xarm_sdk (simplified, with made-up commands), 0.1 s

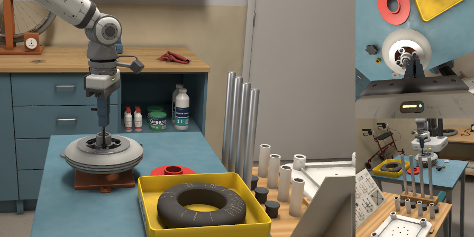R 547 201 167, 0 0 -100, -39 -92 0, 5. Base. Camera 511 -932 534, 18 94 -30, 98 -18 4
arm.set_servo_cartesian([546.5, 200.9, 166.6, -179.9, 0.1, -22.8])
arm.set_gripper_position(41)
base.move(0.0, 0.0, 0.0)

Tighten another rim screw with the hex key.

arm.set_servo_cartesian([546.1, 201.1, 166.4, -179.9, 0.1, -40.8])
arm.set_gripper_position(0)
